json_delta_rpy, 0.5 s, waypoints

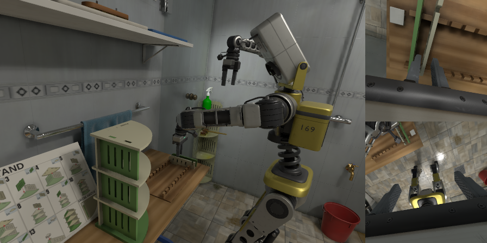R 348 -77 521, 0 0 -100, 0 -100 0, 110. L 526 76 89, 0 0 -100, -22 98 0, 21. Base. Camera -108 928 602, 57 -77 -28, -79 -61 8

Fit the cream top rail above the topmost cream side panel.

{"right": {"position": {"x": 0.2, "y": -0.3, "z": 0.1}}, "left": {"position": {"x": 0.4, "y": 0.2, "z": -39.6}, "rotation": {"roll": 0.0, "pitch": 0.1, "yaw": 0.0}}}
